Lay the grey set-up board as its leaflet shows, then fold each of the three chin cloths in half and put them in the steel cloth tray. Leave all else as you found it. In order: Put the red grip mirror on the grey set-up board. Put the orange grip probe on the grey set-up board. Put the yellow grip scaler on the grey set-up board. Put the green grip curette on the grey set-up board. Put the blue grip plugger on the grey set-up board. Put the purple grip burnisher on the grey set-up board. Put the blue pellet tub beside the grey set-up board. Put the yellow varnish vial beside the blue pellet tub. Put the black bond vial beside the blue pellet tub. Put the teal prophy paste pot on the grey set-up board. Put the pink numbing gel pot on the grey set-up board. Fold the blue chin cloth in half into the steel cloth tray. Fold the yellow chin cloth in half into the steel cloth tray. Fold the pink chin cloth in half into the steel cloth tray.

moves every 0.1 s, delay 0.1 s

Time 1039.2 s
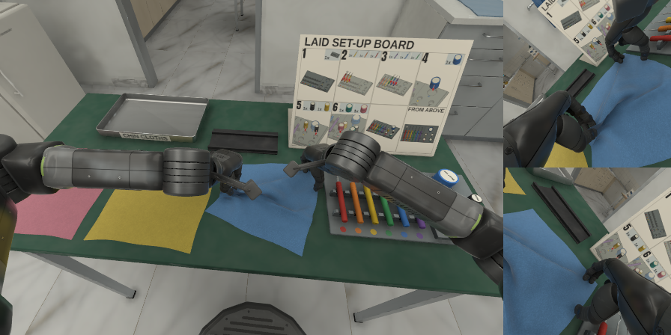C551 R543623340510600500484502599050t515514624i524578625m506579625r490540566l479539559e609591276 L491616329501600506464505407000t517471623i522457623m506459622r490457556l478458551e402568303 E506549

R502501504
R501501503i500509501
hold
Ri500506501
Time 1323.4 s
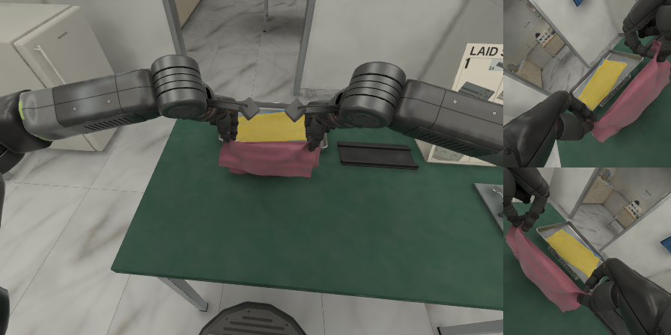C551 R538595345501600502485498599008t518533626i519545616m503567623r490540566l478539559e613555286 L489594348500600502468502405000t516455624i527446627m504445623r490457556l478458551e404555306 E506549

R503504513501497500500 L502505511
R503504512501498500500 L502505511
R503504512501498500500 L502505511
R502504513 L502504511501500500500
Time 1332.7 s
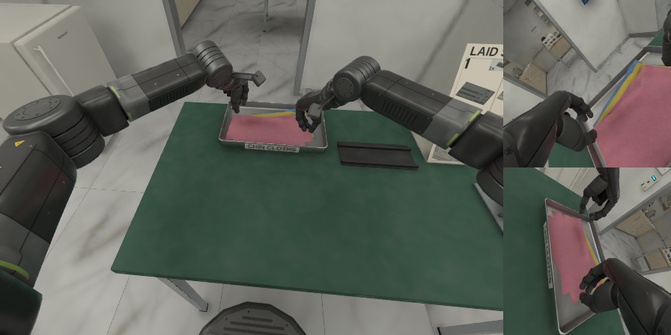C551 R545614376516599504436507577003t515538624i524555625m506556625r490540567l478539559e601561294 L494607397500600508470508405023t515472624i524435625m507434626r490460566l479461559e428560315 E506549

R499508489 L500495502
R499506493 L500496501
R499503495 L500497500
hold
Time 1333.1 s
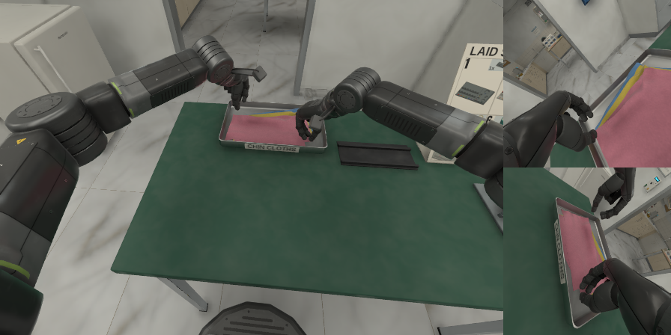C551 R545617372516599504435507576003t515538624i524555625m506556625r490540567l478539559e603563292 L494605398500600508470508405023t515472624i524435625m507434626r490460566l479461559e429559316 E506549

L500498499
hold
hold
R499500499
R499501500
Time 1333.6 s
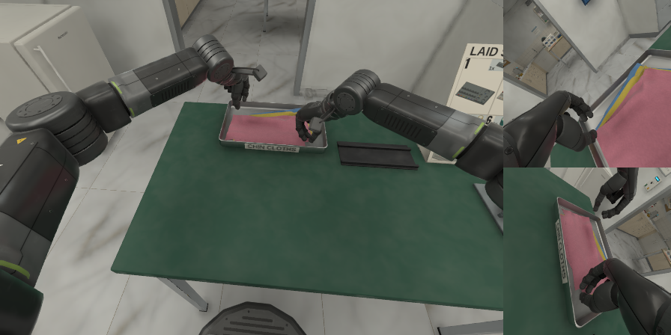C551 R545618371516599504435507576003t515538624i524555625m506556625r490540567l478539559e604563292 L494605398500600508470508405023t515472624i524435625m507434626r490460566l479461559e429559316 E506549

R499503500
R499504500
R499505499
R499505499
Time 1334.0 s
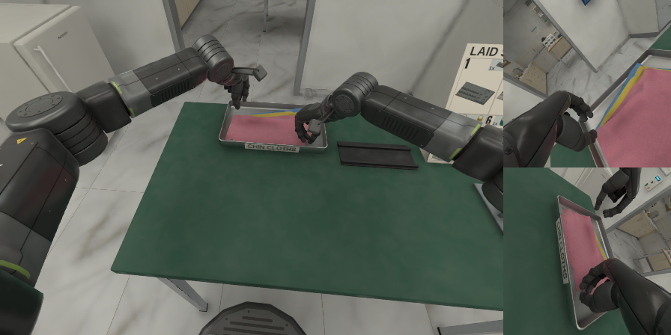C551 R544619372516599504435507576003t515538624i524555625m506556625r490540567l478539559e603564292 L494605398500600508470508405023t515472624i524435625m507434626r490460566l479461559e429559316 E506549

R499504500
R499503500
R499502499
hold
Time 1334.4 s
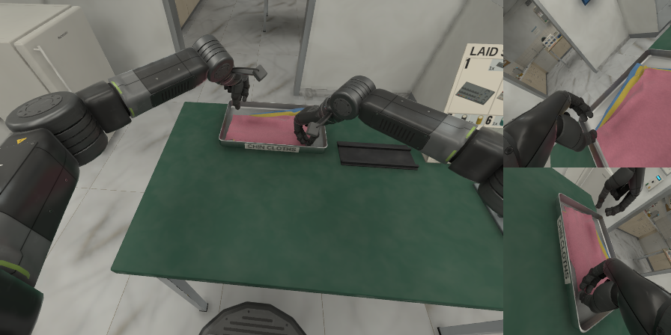C551 R544622372516599504435507576003t515538624i524555625m506556625r490540567l478539559e603565292 L494605398500600508470508405023t515472624i524435625m507434626r490460566l479461559e429559316 E506549

R500500499
Ri500501501
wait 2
R501500499
R501500499500500499500
R502500499i501503500
R503500499501501498500
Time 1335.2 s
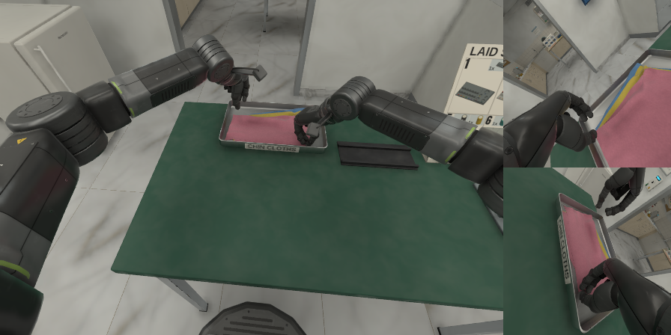C551 R544622372516599504435507576002t515538624i523555625m506556625r490540567l478539559e603565292 L494605398500600508470508405023t515472624i524435625m507434626r490460566l479461559e429559316 E506549

R504500499502501498500i501503501
R504500499
R504500499502500499500
R504501499502500498500
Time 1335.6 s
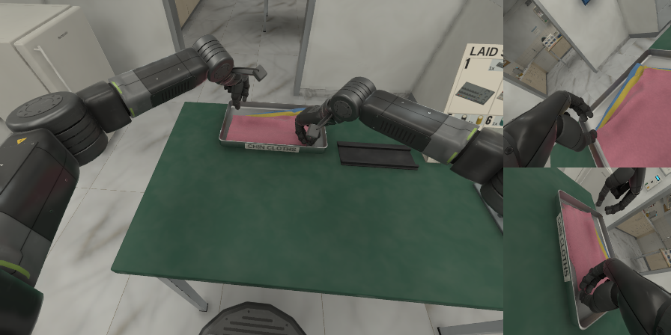C551 R546621372518598506436507577003t515538624i524556625m506556625r490540567l478539559e603565292 L494605398500600508470508405023t515472624i524435625m507434626r490460566l479461559e429559316 E506549

R504501499i500501500
R504501499501501498500
hold
Ri500501501
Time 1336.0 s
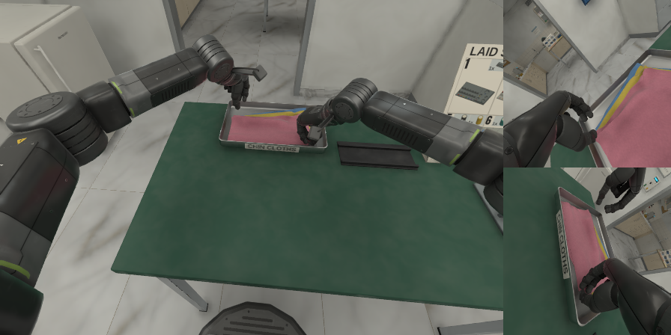C551 R547621372520598508436507577003t515538624i524556625m506556625r490540567l478539559e604565292 L494605398500600508470508405023t515472624i524435625m507434626r490460566l479461559e429559316 E506549

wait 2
R502501499
Ri501501500
R504501500501501499500
R504501500502502498500e501497500
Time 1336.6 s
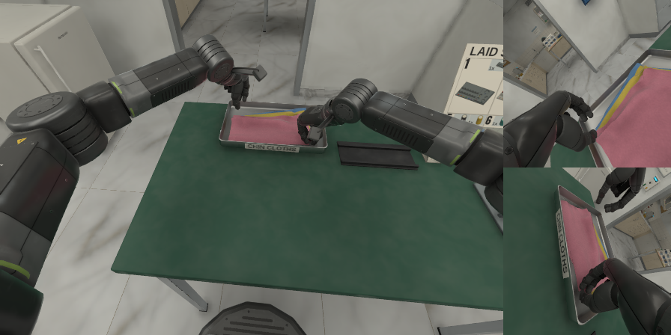C551 R547621372520598508437507577003t515538624i524556626m506556625r490540567l478539559e604565291 L494605398500600508470508405023t515472624i524435625m507434626r490460566l479461559e429559316 E506549

R504500500502502498500
R504500500501502498500
R504500500501502498500
R504500500502501498500
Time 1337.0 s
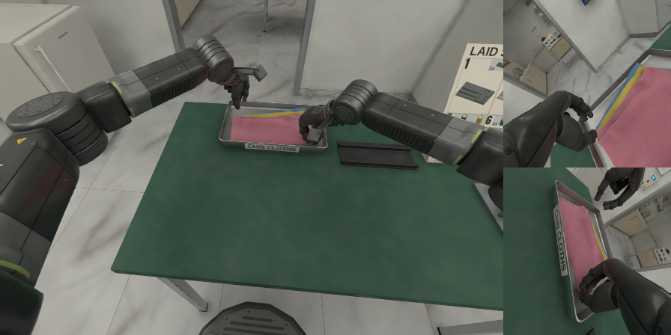C551 R549621373523597510439506579002t515538624i524555625m506556625r490540567l478539559e605564291 L494605398500600508470508405023t515472624i524435625m507434626r490460566l479461559e429559316 E506549

R504500500502501498500i500502501
R503501499
R503501499501501499500
Ri500502500
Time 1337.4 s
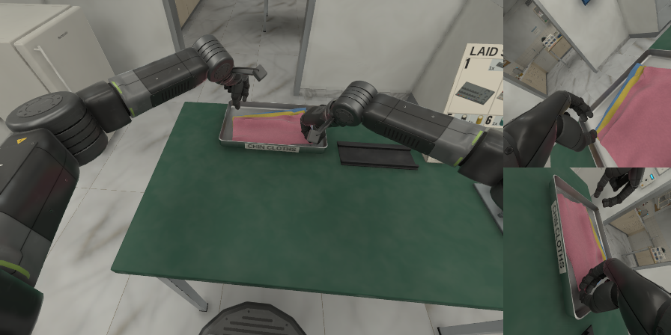C551 R550621373525596512440505580003t515538624i524555626m506556625r490540567l478539559e605564291 L494605398500600508470508405023t515472624i524435625m507434626r490460566l479461559e429559316 E506549

R501501499500501499500
hold
hold
R501498499i500502501
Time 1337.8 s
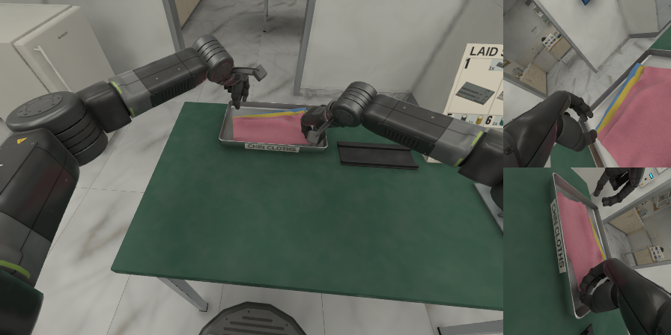C551 R550621373526596512441505581003t515538624i524556625m506556625r490540567l478539559e605564291 L494605398500600508470508405023t515472624i524435625m507434626r490460566l479461559e429559316 E506549

R501494499
R501488501500501501500
R501483502500503502500i500499500
R501481503500507504500
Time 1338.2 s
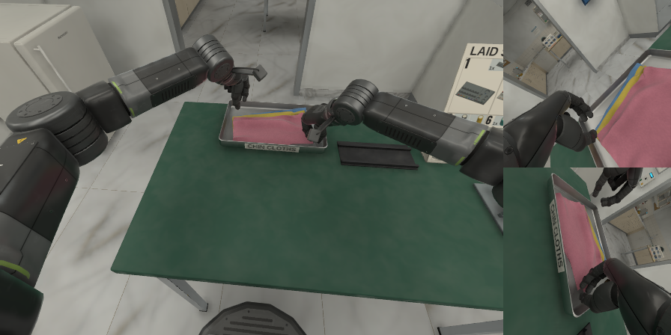C552 R551619373525596512441505581004t515538624i524558626m506556625r490540567l478539559e606563291 L494605398500600508470508405023t515472624i524435625m507434626r490460566l479461559e429559316 E506549

R502481503499510507500
R503480505499513509500
R504481507500513510500
R504482508501513510500
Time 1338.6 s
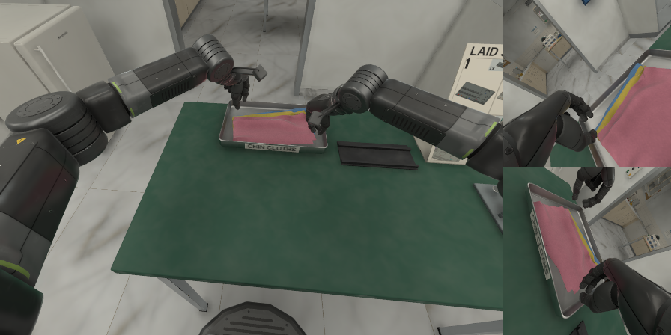C551 R551612375518598508452502588003t515538624i524556626m506556625r490540567l478539559e606561291 L494605398500600508470508405023t515472624i524435625m507434626r490460566l479461559e429559316 E506549

R504484507501512509500
R504485506501511508500
R503487505501509507500
R502491504501506505500
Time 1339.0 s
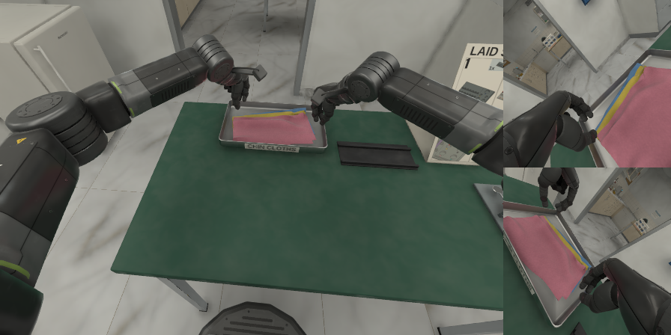C552 R553606379506600507468495595003t515538624i524556626m506556625r490540567l478539559e607561290 L494605398500600508470508405023t515472624i524435625m507434626r490460566l479461559e429559316 E506549

R501494502501504503500
hold
hold
hold
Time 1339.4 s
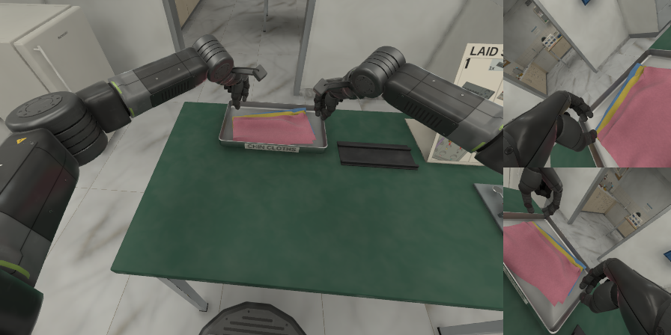C552 R553603380501600508475493597003t515538624i524556626m506556625r490540567l478539559e607560290 L494605398500600508470508405023t515472624i524435625m507434626r490460566l479461559e429559316 E506549

hold
R499500499500499499500
R498502497500497498500e499497501
R496505495500493496500
R494508493499490494500
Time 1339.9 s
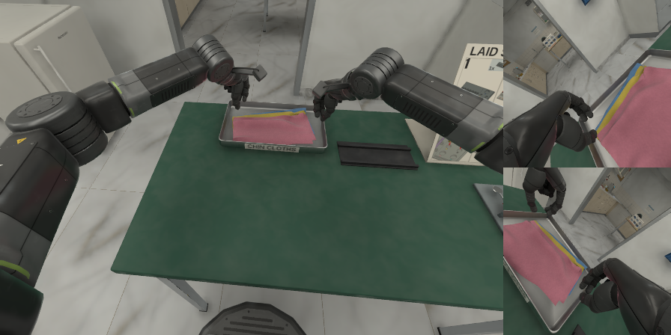C551 R553604380503600508472493596003t515538624i524556626m506556625r490540567l478539559e607560290 L494605398500600508470508405023t515472624i524435625m507434626r490460566l479461559e429559316 E506549

R493510492499489492500
R493511492499489492500
R494511492499488492500
R494512492499488493500
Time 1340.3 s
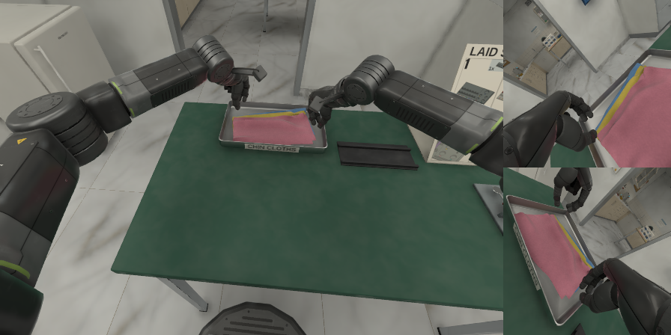C551 R551609377512599508457498590003t515538624i524556626m506556625r490540567l478539559e606560291 L494605398500600508470508405023t515472624i524435625m507434626r490460566l479461559e429559316 E506549

R494513492499489493500
R495515492499490494500
R496514494499491496500
R497513495499493497500
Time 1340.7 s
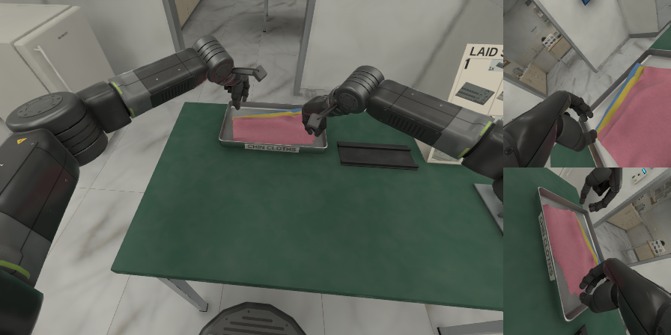C551 R549615374520598509443505582003t515538624i524556626m506556625r490540567l478539559e605562291 L494605398500600508470508405023t515472624i524435625m507434626r490460566l479461559e429559316 E506549

R498509497499495498500
R499506497500497499500
R500502498
hold
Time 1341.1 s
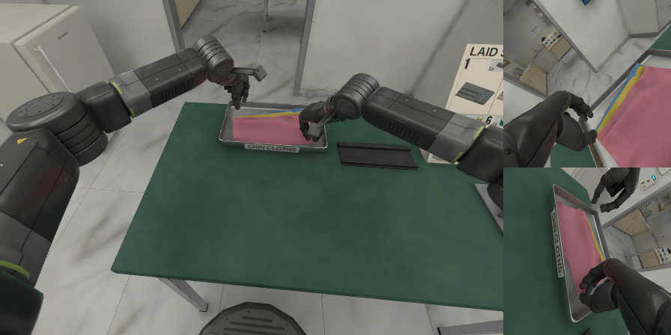C551 R548619373522597509438507578003t515538624i524556626m506556625r490540567l478539559e604564292 L494605398500600508470508405023t515472624i524435625m507434626r490460566l479461559e429559316 E506549

R500498499500500500500
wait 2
R500500500
R500501499
R500503499
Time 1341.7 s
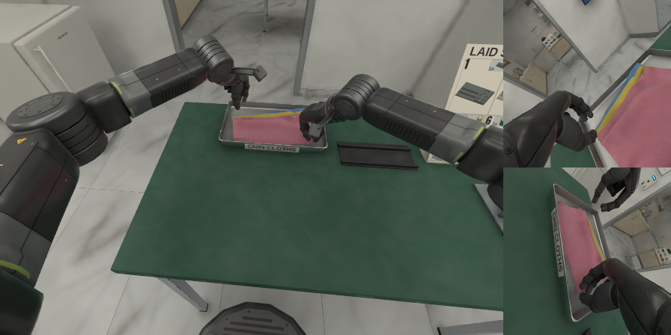C551 R549619373522597509438507578003t515538624i524556626m506556625r490540567l478539559e605564291 L494605398500600508470508405023t515472624i524435625m507434626r490460566l479461559e429559316 E506549

R500504499
R500504499
R500503499
R500502499
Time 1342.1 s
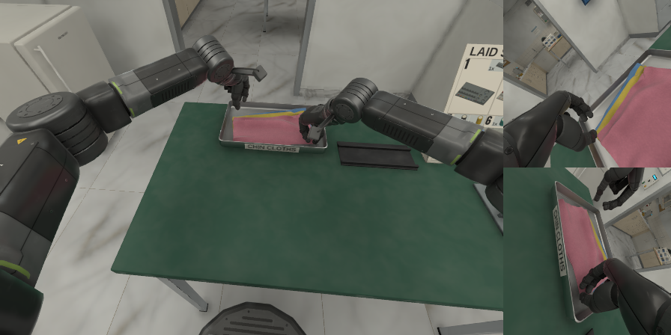C551 R549621373522597509438507578003t515538624i524556626m506556625r490540567l478539559e604565291 L494605398500600508470508405023t515472624i524435625m507434626r490460566l479461559e429559316 E506549

R499501499
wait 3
R501501498
R501501499500500499500
R503501499
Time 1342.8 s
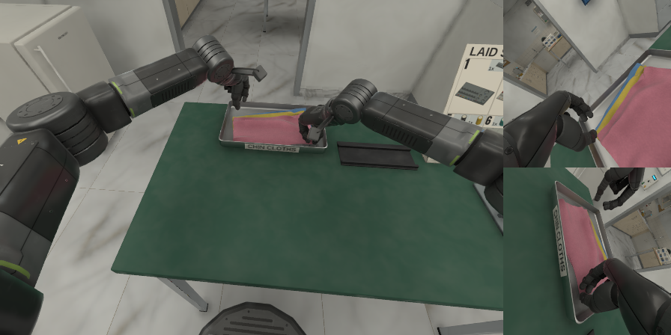C551 R548622373522597510438506578002t515538624i523555625m506556625r490540567l478539559e604565291 L494605398500600508470508405023t515472624i524435625m507434626r490460566l479461559e429559316 E506549

R504501499501501499500
R505501500i501501499
R504501500501501498500
R504500500501501498500i501502500
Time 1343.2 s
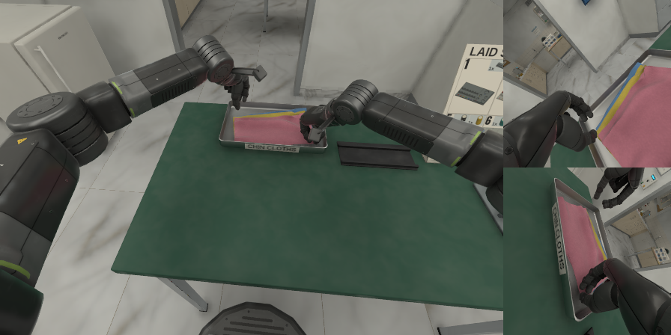C551 R550622374523597510439506579002t515538624i524555625m506556625r490540567l478539559e605565291 L494605398500600508470508405023t515472624i524435625m507434626r490460566l479461559e429559316 E506549

R503500499501501499500
R503500499501501499500
R503500499501501499500i500502501
R502500500501501499500
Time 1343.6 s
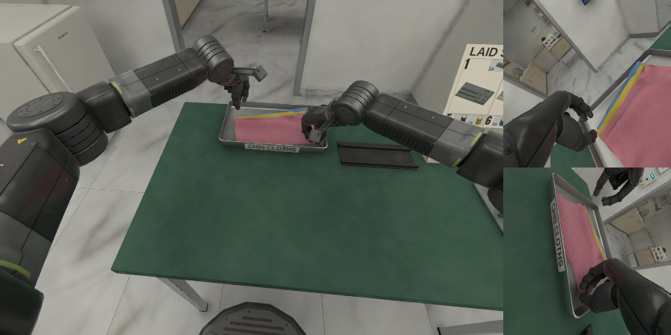C551 R551622374525596512440506580003t515538624i524556624m506556625r490540567l478539559e605565291 L494605398500600508470508405023t515472624i524435625m507434626r490460566l479461559e429559316 E506549

Ri500501501
R500500499i500501501
hold
Ri500502501
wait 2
R500498499e500496501
R500495499i501502501
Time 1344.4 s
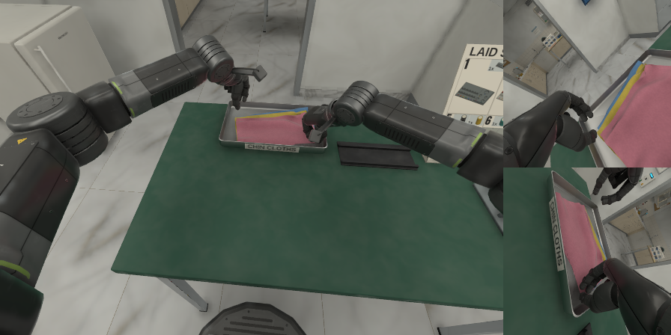C551 R552621374525596512441506580003t515538624i523555625m506556625r490540567l478539559e605565291 L494605398500600508470508405023t515472624i524435625m507434626r490460566l479461559e429559316 E506549

R500488500500501500500
R500483501500503502500i500499500
R500480502500507505500
R502481503499511507500
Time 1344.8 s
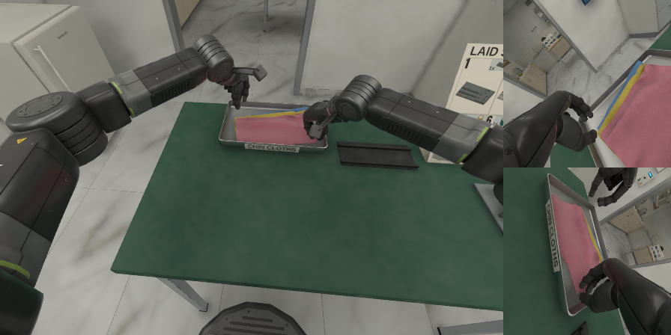C552 R552618374525596511442505581003t515538624i524557626m506556625r490540567l478539559e606562291 L494605398500600508470508405023t515472624i524435625m507434626r490460566l479461559e429559315 E506549

R503481505500513509500
R503482506500513509500i500500499
R503482507501513509500
R503483507501512509500
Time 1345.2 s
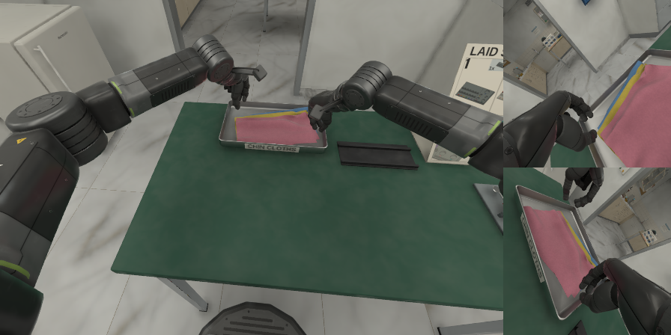C551 R552610376515599508457500590003t515538624i524556626m506556625r490540567l478539559e606561291 L494605398500600508470508405023t515472624i524435625m507434626r490460566l479461559e429559316 E506549

R503485506501511509500
R502488504501509507500
R501491503501506505500
R501494502501504503500
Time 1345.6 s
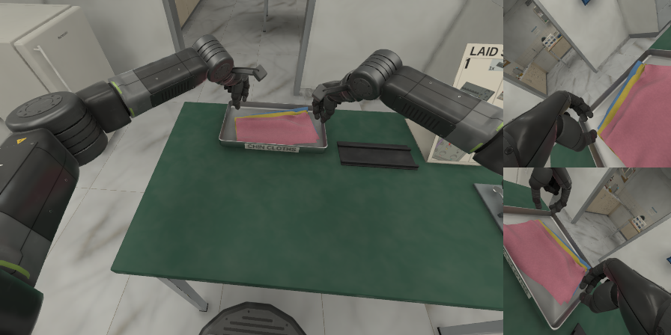C551 R553605379504600507472494596003t515538624i524556625m506556625r490540567l478539559e607561290 L494605398500600508470508405023t515472624i524435625m507434626r490460566l479461559e429559316 E506549

hold
hold
R499498499
hold
hold
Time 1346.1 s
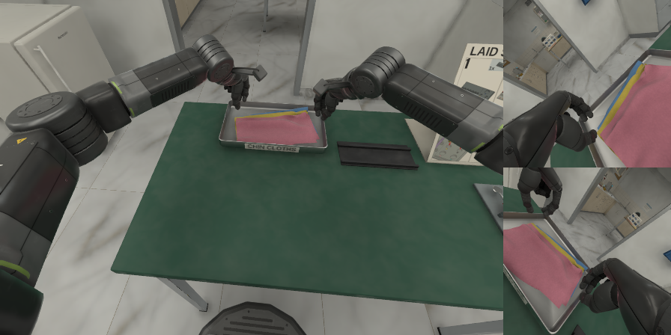C551 R553603380501600508476493597003t515538624i524556625m506556625r490540567l478539559e607561290 L494605398500600508470508405023t515472624i524435625m507434626r490460566l479461559e429559316 E506549

hold
R500496497t500493500i500506500m500507500 L498495497t500506500i500494500m500494500
R500493495t500488500i500512500m500512500 L496491495t500511500i500488500m500488500
R502487492501500500500t500484500i500516500m500516500 L493484490501501500500t500516500i500484500m500484500
R503484488502500500500t500483500i500517500m500517500e510491494 L491479486502502500500t500517500i500483500m500483500
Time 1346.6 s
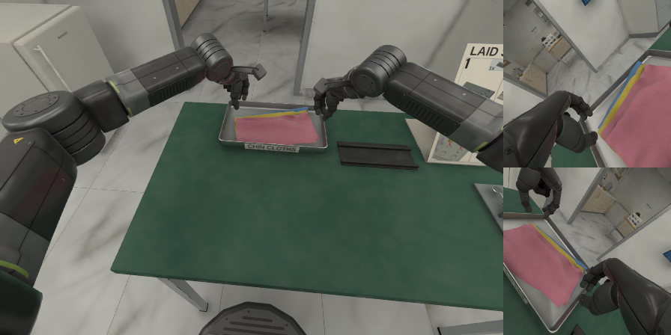C552 R553602379501600508475493597015t515532624i524562625m506562625r490540567l478539559e608560290 L493604397500600508470508405034t515478624i524429625m507428626r490460566l479461559e428559315 E506549

R504483484502500500500t500482500i500517500m500517500 L488478481502502500500t500513500i500488500
R503485482502500500500 L487482478502501500500
R504487480503500500500 L486487475502501500500e473494489
R505490479503501500500 L485490473503502500500i500499500e471495487
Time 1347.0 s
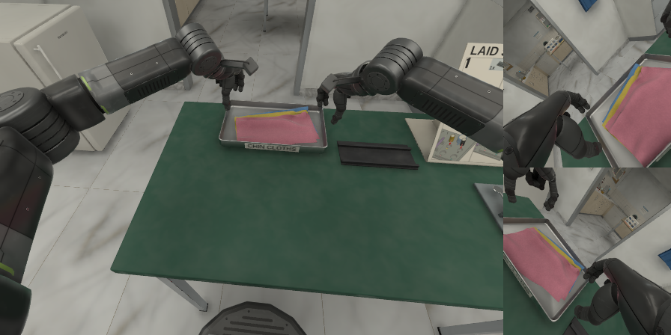C552 R555596374501599511475490596057t515511624i524583625m506583625r490540567l478539559e613557286 L489596390500599511468511406068t515495624i524412625m507412626r490460566l479461559e418556313 E506549

R505491477503501500500 L484492471503502500500
R504493476503501500500 L484494470503502500500
R504492476503501500500 L484493471503502500500
R504493476503500500500 L484493471503502500500
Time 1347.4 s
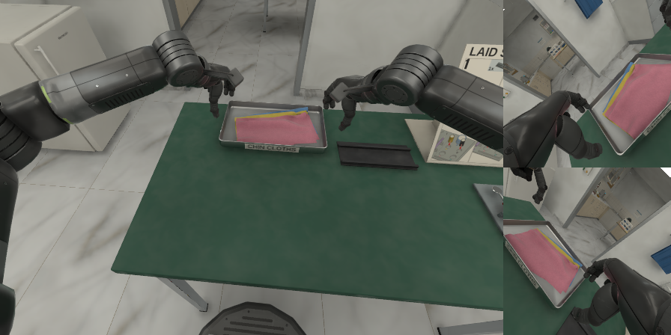C551 R557593365502599516477485596060t515509624i524584625m506584625r490540567l478539559e619557280 L483593379501599517465516408070t515496624i524411625m507411626r490460566l479461559e406555307 E506549

R505493476503500499500 L484492471502502500500
R505493476503501499500 L485492471502502500500
R505493476503501500500 L485493471503502500500
R505493476503501500500 L485494472503502500500e477496480
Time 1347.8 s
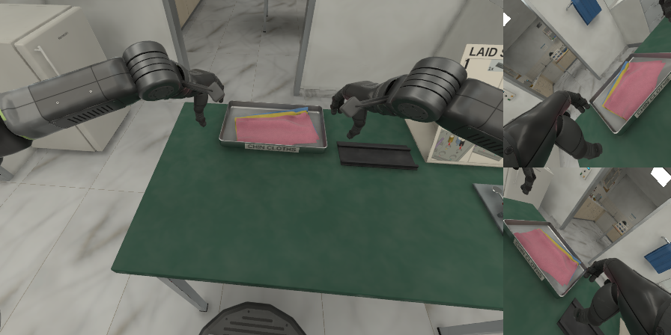C551 R559590356502598521477480595060t515509624i524584625m506584625r490540567l478539559e625556273 L476590368502598521463520409070t515496624i524411625m507411626r490460566l479461559e396555300 E506549

R504493479 L486494475502502500500
R503494483502500500500 L489494479502501500500
R502496488 L492495485501501500500
R502498492501500500500 L495498491
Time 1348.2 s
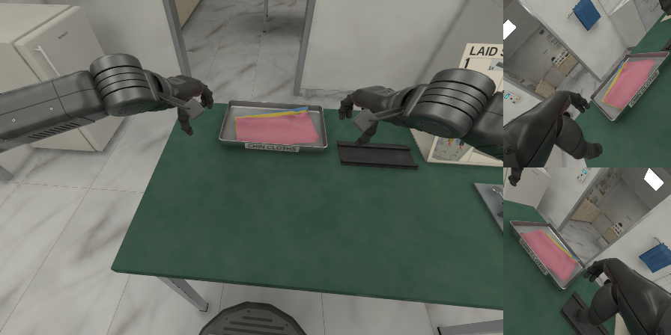C551 R561587348503597525478477595060t515509624i524584625m506584625r490540567l478539559e629556267 L470587358502597525461524411070t515496624i524411625m507411626r490460566l479461559e387554292 E506549

L498498495
L500499498500500500500
hold
hold
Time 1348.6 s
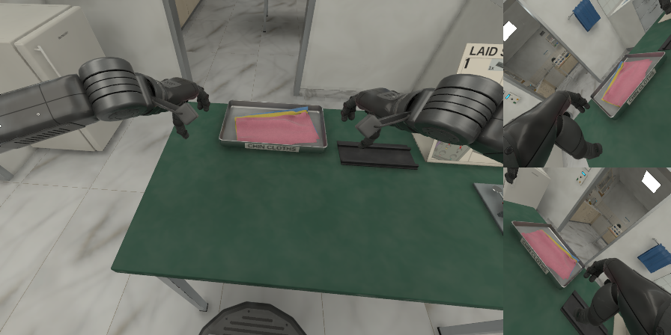C551 R561587346502597525478476595060t515509624i524584625m506584625r490540567l478539559e630556265 L469587356502597525460524411070t515496624i524411625m507411626r490460566l479461559e386554290 E506549

E498500
E483497
E454492
E419485
E389480
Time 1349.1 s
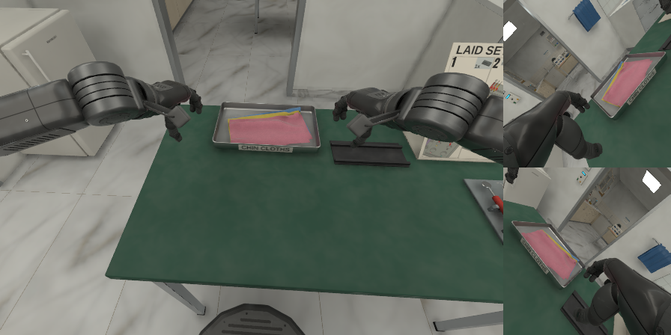C551 R554587349501597525472476593060t515509624i524584625m506584625r490540567l478539559e628556273 L462587353501597525466524409070t515496624i524411625m507411626r490460566l479461559e382554283 E502548

E372477
E370477
E385480
E414485
